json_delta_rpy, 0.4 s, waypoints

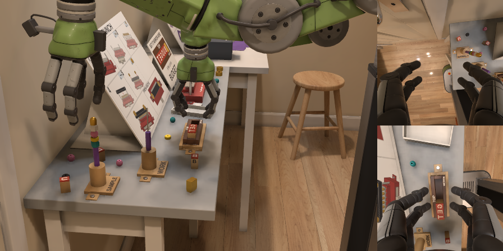R 340 -187 76, 0 -13 -99, -100 7 -1, 44, tips 18 -30 146, 18 30 147, -18 28 147, -18 -28 146. L 523 215 240, 10 -1 -100, -16 -99 -1, 84, tips 18 53 147, 18 -47 147, -18 -47 147, -18 47 147. Base. Camera 275 968 542, 7 -91 -40, -100 -7 0

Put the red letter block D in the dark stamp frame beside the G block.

{"right": {"position": {"x": -24.3, "y": -86.8, "z": 34.1}, "rotation": {"roll": 1.9, "pitch": 0.1, "yaw": -11.5}, "grip": 0.33, "thumb": {"thumb_x": 0.0, "thumb_y": 1.4, "thumb_z": 0.9}, "index": {"index_x": 0.0, "index_y": -1.2, "index_z": -0.1}, "middle": {"middle_x": 0.0, "middle_y": 0.2, "middle_z": -0.3}, "ring": {"ring_x": 0.0, "ring_y": -0.8, "ring_z": 0.1}}, "left": {"position": {"x": 12.2, "y": -66.4, "z": -13.4}, "rotation": {"roll": -1.3, "pitch": -5.6, "yaw": -8.0}, "grip": 0.43, "thumb": {"thumb_x": 0.0, "thumb_y": -14.1, "thumb_z": 0.0}, "index": {"index_x": 0.0, "index_y": 18.1, "index_z": 0.0}, "middle": {"middle_x": 0.0, "middle_y": 18.1, "middle_z": 0.0}, "ring": {"ring_x": 0.0, "ring_y": -18.1, "ring_z": 0.0}}, "base": {"forward": 0.1, "left": -0.1, "turn_left": 0.0}}
